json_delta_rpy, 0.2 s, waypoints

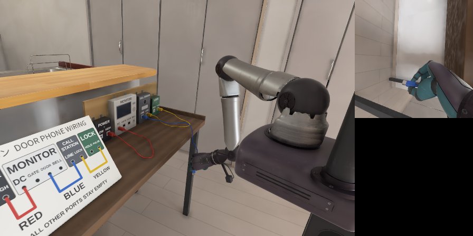R 445 -118 536, 57 -37 -73, 55 84 0, 2, tips 15 35 124, 16 60 125, 6 44 67, -10 40 58, -21 40 53. Camera -34 601 1127, 60 -71 -36, -74 -67 7

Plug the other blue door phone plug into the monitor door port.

{"arm": {"position": {"x": -13.7, "y": -0.7, "z": 56.5}, "rotation": {"roll": 6.0, "pitch": 9.2, "yaw": -2.5}, "grip": 0.00, "thumb": {"thumb_x": 1.2, "thumb_y": 10.7, "thumb_z": -3.3}, "index": {"index_x": 2.1, "index_y": -10.3, "index_z": -3.6}, "middle": {"middle_x": 0.0, "middle_y": 0.0, "middle_z": -3.0}, "ring": {"ring_x": -0.9, "ring_y": 0.8, "ring_z": -1.6}, "little": {"little_x": 0.0, "little_y": 1.0, "little_z": -2.0}}}
